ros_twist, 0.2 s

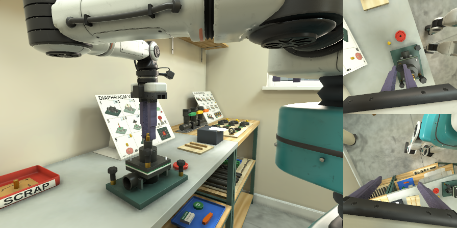R 322 -280 1150, 0 0 -100, 0 100 0, 128. L 473 223 964, 0 0 -100, -97 -23 0, 24. Base. Camera -71 461 1113, 85 -51 -13, -51 -86 0

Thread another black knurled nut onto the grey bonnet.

right_twist: {linear: {x: 0.000, y: 0.000, z: 0.000}, angular: {x: 0.00, y: 0.00, z: 0.00}}
right_gripper: {position: 0.128}
left_twist: {linear: {x: 0.000, y: 0.000, z: -0.011}, angular: {x: 0.00, y: 0.00, z: 0.00}}
left_gripper: {position: 0.015}
cmd_vel: {linear: {x: 0.000, y: 0.000}, angular: {z: 0.00}}
